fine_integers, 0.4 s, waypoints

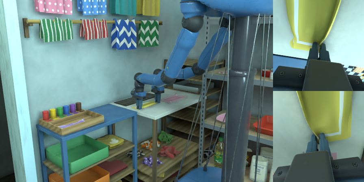R 564 -104 743, 1 0 -100, 100 0 1, 10. L 564 112 743, 1 0 -100, -100 -1 -1, 8. Base. Camera -671 1448 1323, 67 -71 -24, -73 -68 -1
56375,-10380,74316,22147,22193,118,1015,56369,11165,74321,-22217,22077,-125,811,0,0,0

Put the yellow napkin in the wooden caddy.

56664,-10458,74185,22135,22180,150,0,56684,11211,74197,-22210,22073,-145,511,-23,-2,-1
